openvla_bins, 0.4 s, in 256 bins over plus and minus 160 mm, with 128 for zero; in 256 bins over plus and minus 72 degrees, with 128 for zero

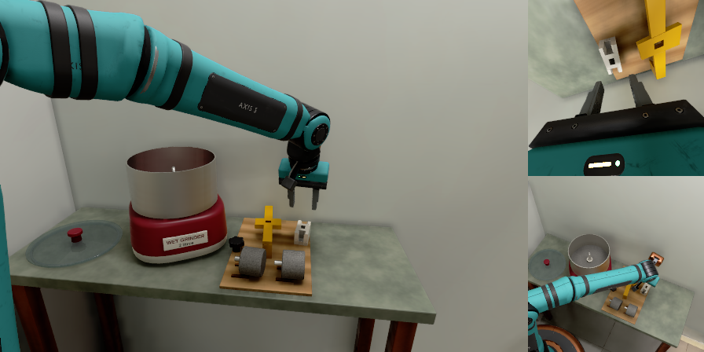R 99 68 802, 7 76 64, -97 -10 23, 46. Camera 460, 1 -93 -35

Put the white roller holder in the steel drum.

129 143 134 128 128 128 106
